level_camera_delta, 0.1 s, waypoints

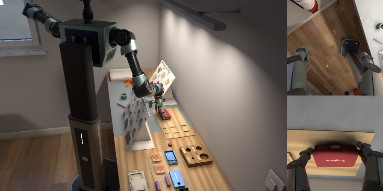R 145 1023 1550, 14 99 3, -31 2 95, 113, tips 0 -67 146, 12 61 148, -12 67 147. L -572 687 1895, 0 100 0, 93 0 -36, 126, tips 0 75 145, 12 -74 147, -12 -74 147. Base. Camera 1061, 1 49 87, 100 -1 0

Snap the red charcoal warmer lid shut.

R498509500501501499486t500503501i500501500m500495501 L500500500500500500500 B500500500
